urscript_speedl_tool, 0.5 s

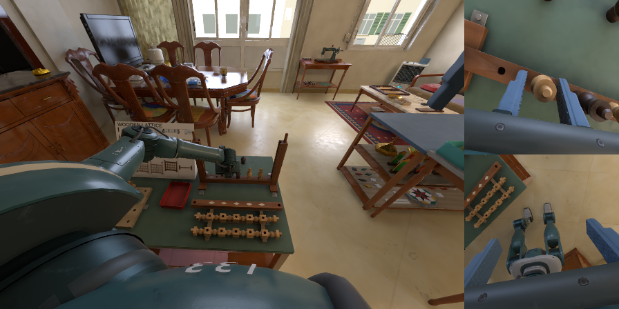R 306 69 156, 0 100 0, 86 0 -51, 110. L -26 588 536, -5 90 42, 100 1 10, 38. Base. Head 31 41. Camera 659, 0 65 76, 100 0 0

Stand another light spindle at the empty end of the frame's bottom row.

speedl(in_tool([0.000, 0.000, 0.000, 0.00, 0.00, 0.00]), a=5) # right
rq_move(0) # right
speedl(in_tool([-0.071, -0.033, -0.104, 0.16, -0.01, -0.35]), a=5) # left
rq_move(166) # left
set_base([0.000, 0.000, 0.000])
set_head([0.00, 0.00])
